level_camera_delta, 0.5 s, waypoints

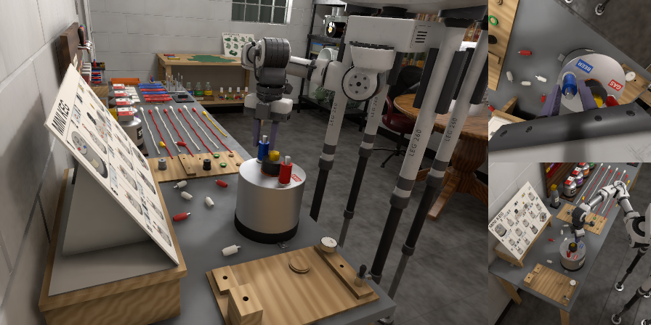R 75 306 759, 0 100 -1, 92 0 -40, 33. Base. Camera 518, 3 43 90, 100 -7 0

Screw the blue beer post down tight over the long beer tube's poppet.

R500500500500504500483 B500500500
